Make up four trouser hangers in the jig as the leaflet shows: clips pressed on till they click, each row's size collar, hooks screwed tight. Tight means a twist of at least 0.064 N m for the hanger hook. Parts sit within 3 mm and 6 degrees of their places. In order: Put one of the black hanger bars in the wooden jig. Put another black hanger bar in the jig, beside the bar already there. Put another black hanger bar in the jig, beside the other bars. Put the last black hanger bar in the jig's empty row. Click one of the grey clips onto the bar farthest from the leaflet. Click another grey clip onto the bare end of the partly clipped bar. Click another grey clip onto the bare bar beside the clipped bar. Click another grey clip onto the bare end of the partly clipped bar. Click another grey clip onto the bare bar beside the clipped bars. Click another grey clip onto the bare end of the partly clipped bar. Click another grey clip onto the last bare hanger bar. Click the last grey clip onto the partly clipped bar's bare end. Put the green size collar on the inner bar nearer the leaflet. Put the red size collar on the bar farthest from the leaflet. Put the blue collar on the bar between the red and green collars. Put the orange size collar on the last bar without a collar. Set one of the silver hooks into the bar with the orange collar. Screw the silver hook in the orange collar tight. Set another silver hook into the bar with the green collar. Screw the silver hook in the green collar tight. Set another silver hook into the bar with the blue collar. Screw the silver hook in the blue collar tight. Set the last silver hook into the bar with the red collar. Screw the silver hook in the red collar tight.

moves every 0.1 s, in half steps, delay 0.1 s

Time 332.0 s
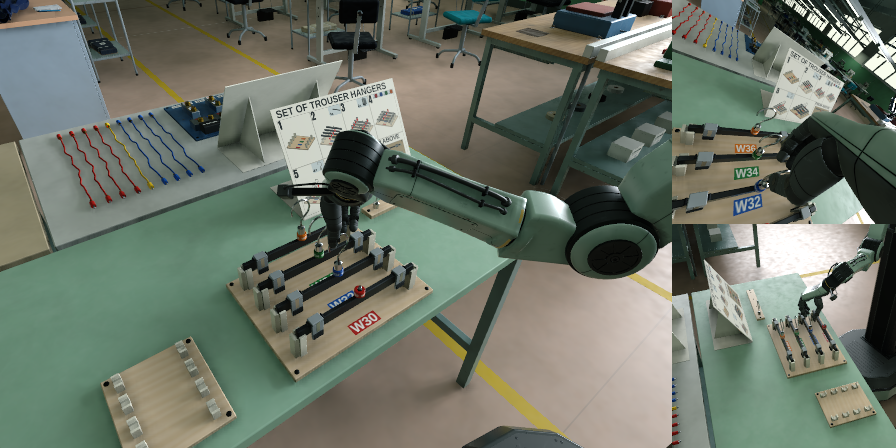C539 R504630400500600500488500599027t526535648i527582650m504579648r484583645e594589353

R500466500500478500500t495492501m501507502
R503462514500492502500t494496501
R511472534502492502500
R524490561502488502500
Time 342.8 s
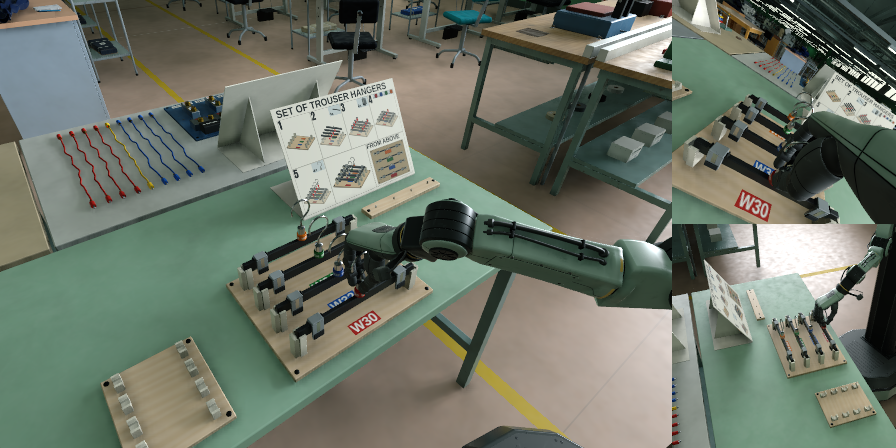C539 R516648386489599504446491583006t519541649i527565651m506568649r484561645e627599345

hold
R500502500500520500500
R500502500500540500500
R500502500500548498500
R500502500500548498500
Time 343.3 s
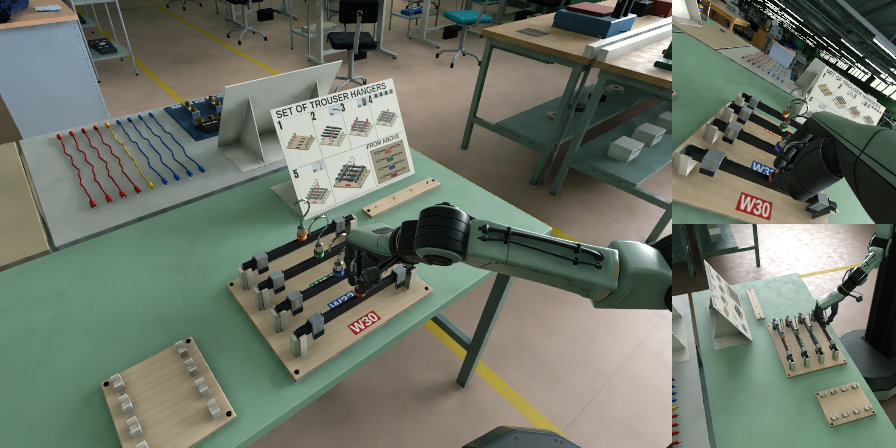C539 R516648386489599505459491591006t519541649i528565651m506568649r484561645e623598345

R500502500500548500500
R500502500500544500500
R500502500498526498500
R500500500498508498500
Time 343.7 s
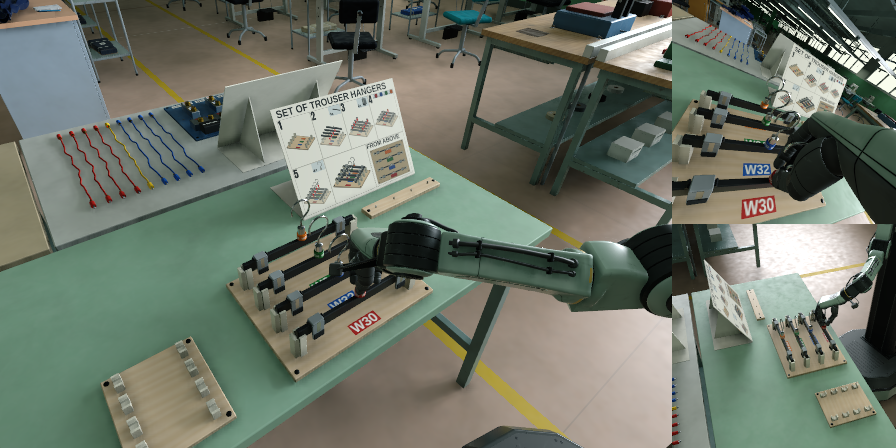C539 R516648387491599509494490599006t519541649i527565650m506568649r484561645e613596345

hold
hold
Rt501507499i500496499m500497499
Rt500501500i500499500m500499500
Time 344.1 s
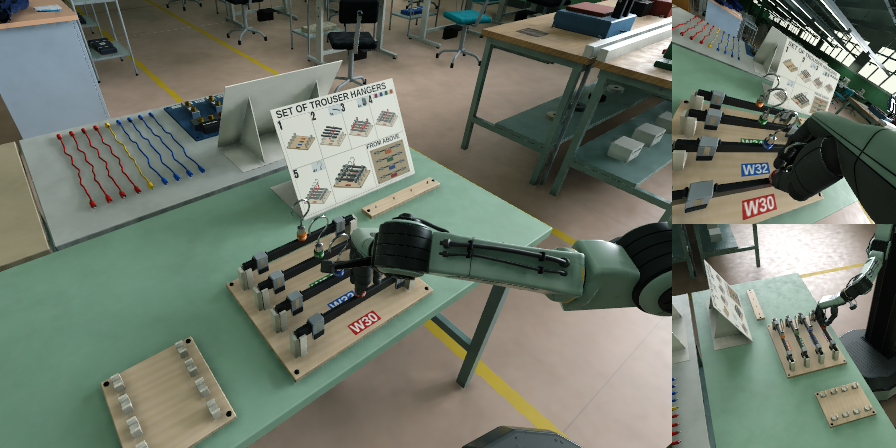C539 R516648387492599509497491600007t519541649i528565651m505568650r484561645e611596345

Rt500499500i500501500m500501500r500501500
R500500500
R500498500i500501500m500501500r500502500
R500492500t500499500i500502500m500502500r500502500
R500470500t501496500i500507500m500505500r500506500
R500450500t501492499i499513499m500509499r500508499
